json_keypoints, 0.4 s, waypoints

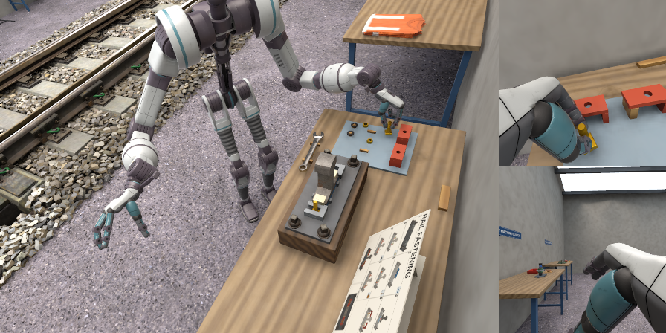R 613 -670 274, 77 -22 -60, 21 -79 57, 119, tips 21 -14 152, 30 130 154, 6 130 155. L 536 544 75, 25 -23 -94, -70 -72 -1, 0, tips 21 -42 153, 25 -72 154, 9 -54 83. Base. Camera 1362 -418 1112, -67 20 -71, 44 88 -17
{"right": {"points": [520.4, -642.8, 346.0, 598.0, -614.5, 234.6, 627.8, -724.6, 314.1], "thumb": [21.4, -13.6, 151.9], "index": [29.9, 129.6, 153.6], "middle": [5.8, 130.3, 154.5]}, "left": {"points": [506.6, 571.8, 187.7, 529.0, 536.4, 74.8, 543.3, 551.0, 74.9], "thumb": [21.2, -42.1, 152.8], "index": [25.2, -71.8, 154.5], "middle": [8.8, -54.1, 83.0]}, "base": [0.0, 0.0, 0.000]}

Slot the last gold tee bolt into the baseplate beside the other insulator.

{"right": {"points": [520.3, -642.9, 345.8, 597.9, -614.6, 234.3, 627.6, -724.7, 313.8], "thumb": [21.2, -13.5, 151.9], "index": [30.0, 129.5, 153.6], "middle": [5.7, 130.2, 154.5]}, "left": {"points": [505.7, 571.9, 203.8, 528.5, 536.7, 90.9, 542.5, 551.0, 91.0], "thumb": [22.9, -55.1, 148.9], "index": [26.2, -58.8, 150.5], "middle": [8.8, -55.1, 79.5]}}
